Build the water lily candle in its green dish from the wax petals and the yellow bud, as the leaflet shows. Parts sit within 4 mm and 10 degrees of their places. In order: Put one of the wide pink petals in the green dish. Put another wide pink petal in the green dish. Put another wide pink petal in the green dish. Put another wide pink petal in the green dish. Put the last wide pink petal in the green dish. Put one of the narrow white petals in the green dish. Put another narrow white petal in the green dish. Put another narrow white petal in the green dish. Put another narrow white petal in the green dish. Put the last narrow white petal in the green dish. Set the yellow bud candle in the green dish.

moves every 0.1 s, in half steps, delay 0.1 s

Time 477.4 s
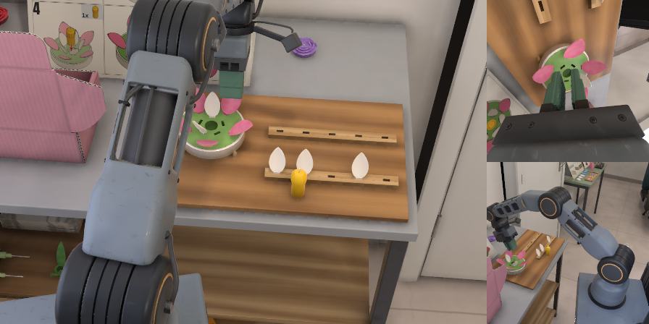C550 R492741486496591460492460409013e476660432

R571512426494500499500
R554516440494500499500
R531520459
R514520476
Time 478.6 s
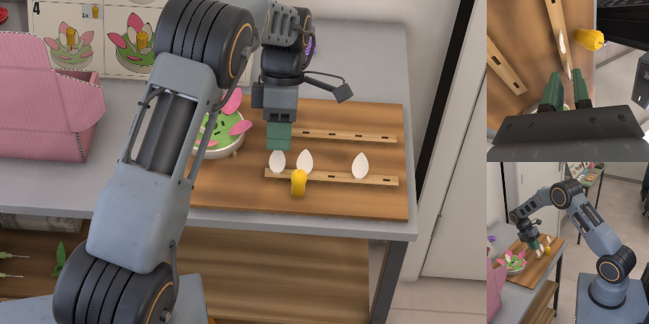C550 R509750465496589455492455411018e485655425

R500524487
R500518490
R499510496
R499504498
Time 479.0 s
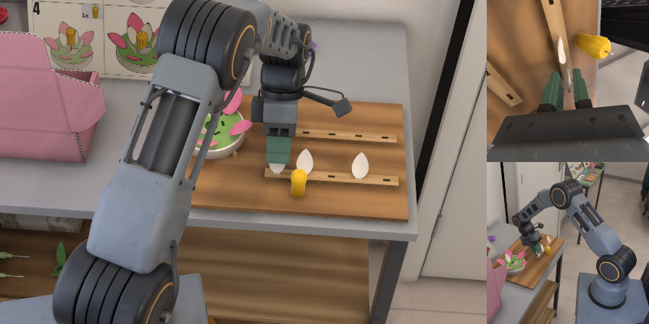C550 R509755463496590457492456410018e486656425

hold
R500500500500500500482
hold
hold
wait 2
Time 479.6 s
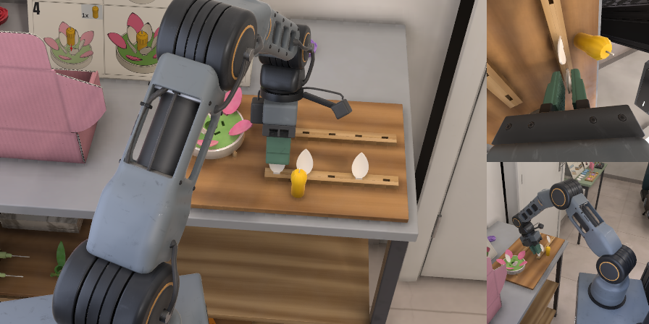C550 R509755463496590457492456410009e486656425

hold
hold
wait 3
R498480501
R494460505500498500500
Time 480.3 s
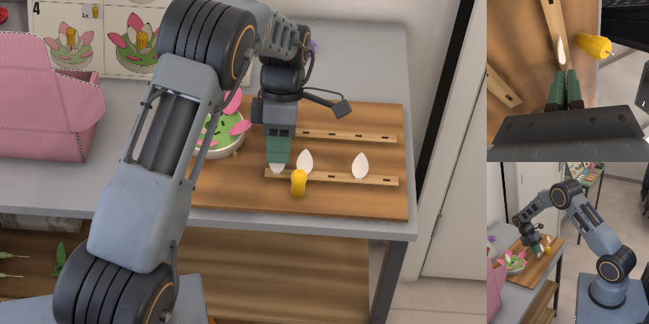C550 R509755463496590456492456410005e486656425

R476444518504482502500
R456444529509462505500
R441450541512442505500
R435456546512428505500
